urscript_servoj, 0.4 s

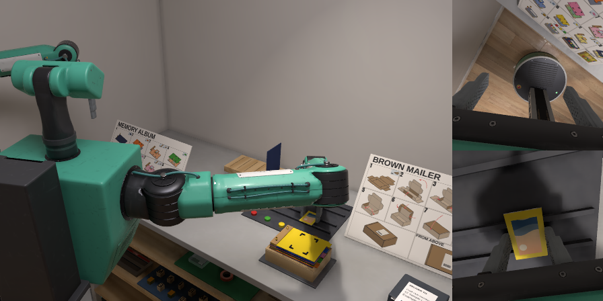R joints 99 74 -120 83 -85 68 33, 545 -607 25, 1 0 -100, -42 -91 0, 49. L joints 134 48 -104 114 -56 96 -116, 454 211 394, 0 0 -100, 0 -100 0, 110. Torso joints 598. Base. Camera -703 -574 893, 87 20 -44, 22 -98 0
servoj([1.7290, 1.2981, -2.0990, 1.4563, -1.4866, 1.1918, 0.5695]) # right
rq_move(142) # right
servoj([2.3424, 0.8395, -1.8148, 1.9877, -0.9731, 1.6838, -2.0219]) # left
rq_move(0) # left
set_torso([0.598])
set_base([0.000, 0.000, 0.0000])

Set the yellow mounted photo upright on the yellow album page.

servoj([1.7734, 1.3345, -2.0672, 1.4936, -1.5001, 1.2662, 0.3962]) # right
rq_move(160) # right
set_base([0.000, 0.000, -0.0002])
